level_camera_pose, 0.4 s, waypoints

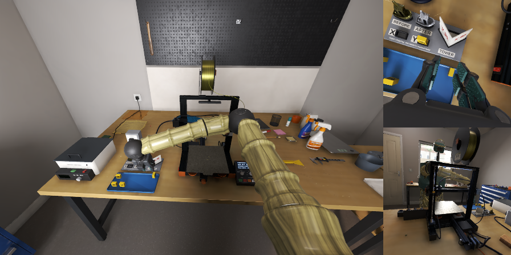R -252 604 563, 0 91 41, 100 1 -3, 39. Base. Camera 698, 0 52 86, 100 0 0
R437651391500591541600501497039 B500500500

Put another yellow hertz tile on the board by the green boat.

R442652386502591541600500497039
